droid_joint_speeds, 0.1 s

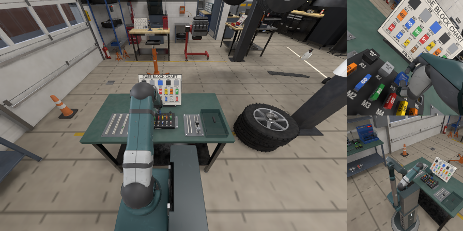R joints 90 49 92 2 0, 72 -646 81, 0 0 -100, 0 -100 0, 13, tips 17 27 107, 17 65 108, 6 44 63. Torso joints 745. Base. Head -90 47. Camera -60 93 817, 0 -69 -73, -100 0 0

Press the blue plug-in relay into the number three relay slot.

[0.00, 0.01, 0.03, -0.04, 0.00, 1.00, 0.010, 0.100, -0.060, 0.020, -0.080, -0.070, 0.000, 0.000, 0.010, -0.001, 0.000, 0.000, 0.00, 0.00, 0.00]
